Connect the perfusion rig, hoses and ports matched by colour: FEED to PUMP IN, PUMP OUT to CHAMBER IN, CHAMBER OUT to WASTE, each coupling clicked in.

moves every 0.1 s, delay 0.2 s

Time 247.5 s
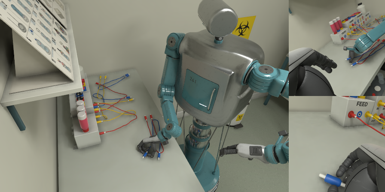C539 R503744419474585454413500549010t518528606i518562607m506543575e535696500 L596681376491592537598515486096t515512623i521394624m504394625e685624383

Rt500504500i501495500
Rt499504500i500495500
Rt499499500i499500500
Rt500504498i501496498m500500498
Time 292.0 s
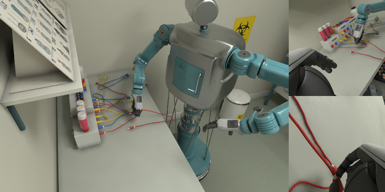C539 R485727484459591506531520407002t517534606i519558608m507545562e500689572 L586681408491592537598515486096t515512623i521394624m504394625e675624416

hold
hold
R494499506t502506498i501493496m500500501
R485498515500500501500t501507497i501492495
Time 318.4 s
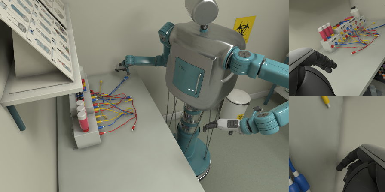C539 R456736613514585551404500527047t515504623i515589624m506544574e545692589 L586681408491592537598515486096t515512623i521394624m504394625e675624416

R499507495
R499503497
hold
hold
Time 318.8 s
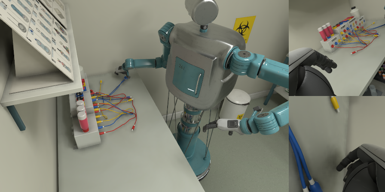C539 R455740610514585551403500526047t515504623i515589624m506544574e544693587 L586681408491592537598515486096t515512623i521394624m504394625e675624416

R500500501
hold
R499501501500499500500t500503496i500495492
R496503501500496500500t501509489i501489484
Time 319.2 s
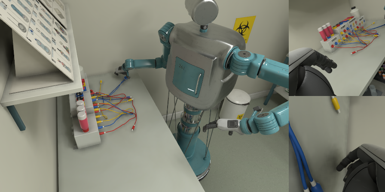C539 R455740610514585551403500526047t515504623i515589624m506544574e544693587 L586681408491592537598515486096t515512623i521394624m504394625e675624416

R494505502500493500500t501511484i501490485
R494505502500493500500t501511488i501491492
R493505502500493500500t501510494
R493505502500493500500t501505498i501495500
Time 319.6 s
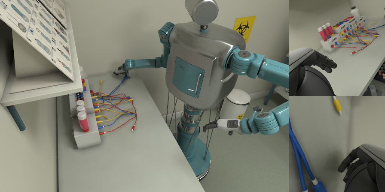C539 R453741611510585552402500520031t516515610i516577608m506544574e544692590 L586681408491592537598515486096t515512623i521394624m504394625e675624416

R493504502500492500500t500504499i500496500
R493504501500492500500
R492504501499492500500i500499500
R492502500499493500500t500501500
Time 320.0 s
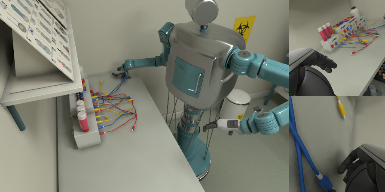C539 R450743611505585553400500509020t517522606i517571608m506544574e543690593 L586681408491592537598515486096t515512623i521394624m504394625e675624416

R494501500500495500500t500501499i500497499m500500499
R497501500500497500500t501501500i500501500m499500500
hold
Ri499503501m500500501
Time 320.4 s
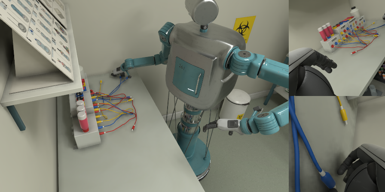C539 R447743611500585553400500500017t516524606i517568607m506544574e542689596 L586681408491592537598515486096t515512623i521394624m504394625e675624416

hold
R500500500t500502500i500498501
R501496499500497500500t501505499i501495499m500500499
R502492498500494500500t502517494i503484493m500500497
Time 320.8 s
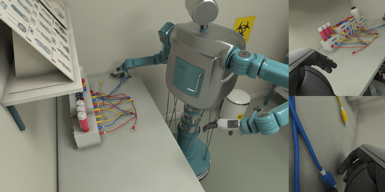C539 R447743611499585553400500500017t517524606i517570607m506544575e542688596 L586681408491592537598515486096t515512623i521394624m504394625e675624416

R505487493500490500500t503527487i505476485
R509485489500487500500t503523488i504480488m500500497
R510489488500487500500t499488505i498510507m500500502
R509494489500491500500i498511507
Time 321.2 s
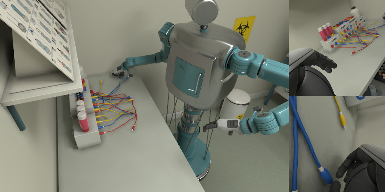C539 R448740609494585552401500489000t519541600i520554600m506544572e546684601 L586681408491592537598515486096t515512623i521394624m504394625e675624416

hold
R502500498500499500500i499505502
Rt500498501
hold
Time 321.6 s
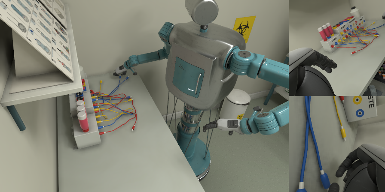C539 R451737606488585552402499478010t518529606i518564607m506544574e549682603 L586681408491592537598515486096t515512623i521394624m504394625e675624416

R500500500
R499501501500505499500
R498502503500515500500
R498504503500517500500
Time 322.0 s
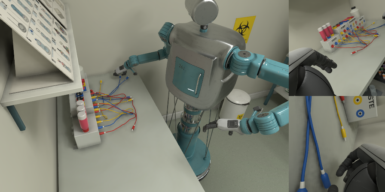C539 R451737606490585552402500481011t518528606i518565608m506544574e549683603 L586681408491592537598515486096t515512623i521394624m504394625e675624416

R500507500e494510488
R500510497e498504495
R500512496e499504495
R500511495e499504494
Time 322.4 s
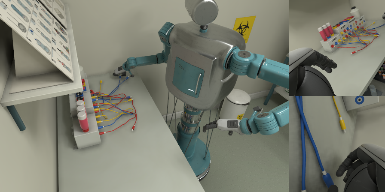C539 R451740606498585553400500495011t518528606i518565608m506544574e547688597 L586681408491592537598515486096t515512623i521394624m504394625e675624416

R500508496e500503496
R500504498e500501498
Re500500499
hold
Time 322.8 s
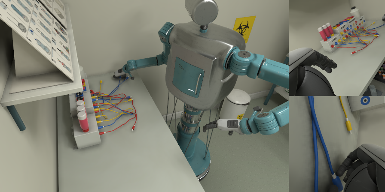C539 R451743605497585553400500495011t518528606i518565607m506544574e546689595 L586681408491592537598515486096t515512623i521394624m504394625e675624416

Ri500501500
hold
Rt500503500i500498500
R501501500t500505500i500496501
hold
R502502500i500496500
